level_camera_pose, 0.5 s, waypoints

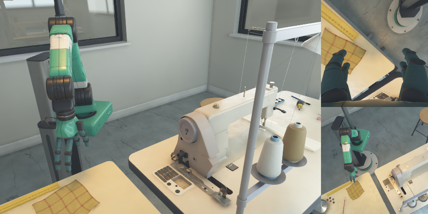R -314 517 723, 0 100 0, 15 0 99, 126, tips 18 -74 147, 18 74 147, -18 74 147, -18 -74 147. Camera 601, 0 42 91, 100 1 0
R421629431500600500515500599126t500500500i500500500m500500500r500500500

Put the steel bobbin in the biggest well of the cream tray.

R434630431503598480503520598119t500505500i500494500m500494500r500506500
